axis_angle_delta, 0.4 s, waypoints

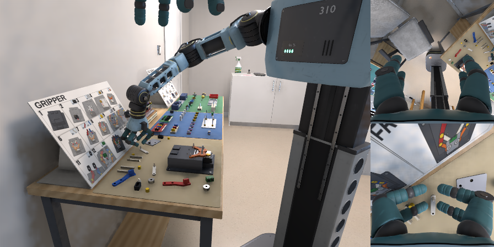R 464 -455 18, 4 -14 -99, -96 -29 0, 16, tips 19 -16 109, 19 16 109, -19 16 109, -19 -16 109. L 563 86 448, 0 0 -100, 0 -100 0, 112, tips 19 66 131, 19 -66 131, -19 -66 131, -19 66 131. Base. Camera 695 350 401, -47 -82 -33, -87 50 0

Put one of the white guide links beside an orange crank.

right position: -0.2 -0.1 -1.8; rotation: 0.03 0.06 -1.00 0.8; gripper: 0.7; thumb: 0.0 0.5 0.0; index: 0.0 -0.5 0.0; middle: 0.0 -0.5 0.0; ring: 0.0 0.5 0.0
left position: 0.0 0.0 0.0; rotation: -0.73 -0.68 0.10 0.1
base: 0.0 0.0 0.0
